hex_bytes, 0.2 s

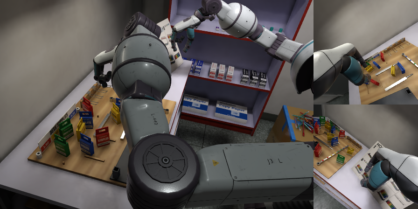R 160 516 1165, -1 100 -6, -100 -1 7, 16, tips 21 33 153, 23 83 155, 9 54 93. L -128 483 737, 0 100 0, 97 0 -26, 15, tips 22 -33 153, 23 -83 155, 9 -54 93. Base. Camera 756, 5 60 80, 100 -8 0

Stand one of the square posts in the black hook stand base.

8C088A83E7F582C76DDD3800800800800800800800800800800800800800800800DEE800800800800800800800800800800800800
